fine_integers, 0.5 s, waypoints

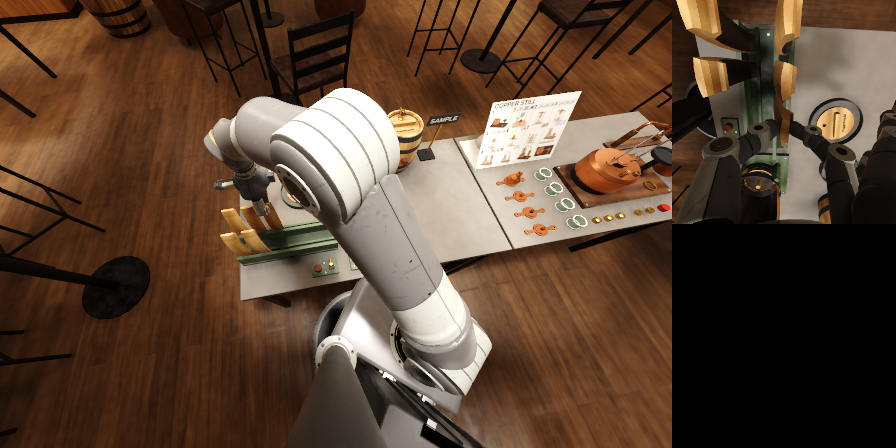R 218 578 251, 0 0 -100, 78 62 0, 10, tips 0 -18 176, 30 122 159, 0 15 178, -30 122 160. Base. Camera -7 185 917, 37 20 -91, 47 -88 0
21814,57848,25135,13690,28254,-42,1029,0,-1828,17568,3034,12230,15906,0,1531,17777,-3034,12165,15974,0,0,0

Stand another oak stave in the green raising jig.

22284,56965,31135,13690,28254,-30,0,0,-359,16988,3034,10697,16971,0,-737,16794,-3034,10945,16940,-21,0,0
